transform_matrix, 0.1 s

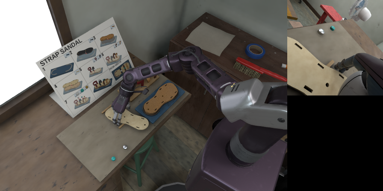R 495 -141 24, -1 0 -100, -2 100 0, 81, tips 12 -11 103, 20 88 105, 5 90 105, -8 34 55, -18 33 50. Base. Camera 137 290 960, 30 -50 -81, -84 -54 3
matrix: -1.000 -0.023 -0.005 0.495 -0.023 1.000 0.002 -0.141 0.005 0.002 -1.000 0.024; gripper: 0.081; thumb: 0.012 -0.011 0.103; index: 0.020 0.088 0.105; middle: 0.005 0.090 0.105; ring: -0.008 0.034 0.055; little: -0.018 0.033 0.050
base: 0.000 0.000 0.000

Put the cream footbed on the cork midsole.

matrix: -0.991 -0.111 -0.068 0.497 -0.112 0.993 0.018 -0.140 0.066 0.026 -0.998 0.022; index: 0.020 0.089 0.105; middle: 0.005 0.089 0.106; little: -0.017 0.033 0.050
